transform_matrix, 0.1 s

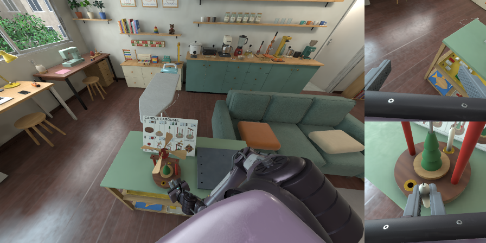R 399 -146 95, 80 0 -60, 1 -100 1, 13. L 240 398 347, 83 -2 -56, 7 -99 13, 110. Base. Head -34 43. Camera 136 -29 874, 60 -42 -69, -56 -83 1
right matrix: 0.598 0.010 0.802 0.399 0.011 -1.000 0.005 -0.146 0.802 0.006 -0.598 0.095; gripper: 0.013
left matrix: 0.554 0.068 0.830 0.240 0.147 -0.989 -0.017 0.398 0.820 0.132 -0.557 0.347; gripper: 0.110
base: 0.000 0.000 0.000
head: -0.596 0.752

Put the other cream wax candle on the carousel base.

right matrix: 0.604 0.045 0.796 0.427 0.029 -0.999 0.034 -0.120 0.797 0.002 -0.604 0.090; gripper: 0.000
left matrix: 0.553 0.068 0.830 0.240 0.147 -0.989 -0.017 0.398 0.820 0.132 -0.557 0.347
head: -0.594 0.753
